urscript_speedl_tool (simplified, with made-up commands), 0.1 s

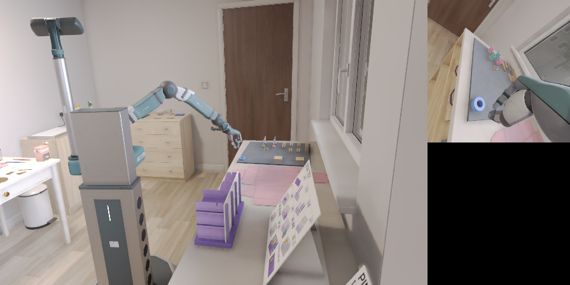R 119 556 1817, 16 99 -6, 81 -10 58, 0, tips 16 35 124, 16 55 126, 7 43 75. Base. Camera 669, -1 28 96, 100 5 0

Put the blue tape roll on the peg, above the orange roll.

speedl(in_tool([0.000, 0.000, 0.000, 0.00, 0.00, 0.00]), a=5)
rq_move(255)
set_thumb([0.000, 0.000, 0.000])
set_index([0.000, 0.000, 0.000])
set_middle([0.000, 0.000, 0.000])
set_base([0.000, 0.000, 0.00])
